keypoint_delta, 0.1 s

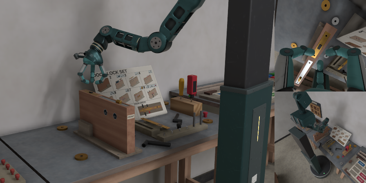R -212 339 1583, -7 100 -5, 79 9 60, 33, tips 0 -25 137, 21 12 136, -22 12 137. Base. Camera 592, 0 23 97, 100 0 0

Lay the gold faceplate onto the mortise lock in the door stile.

R509501505492498494504500504t500496500i504502500m496502500 B500500500
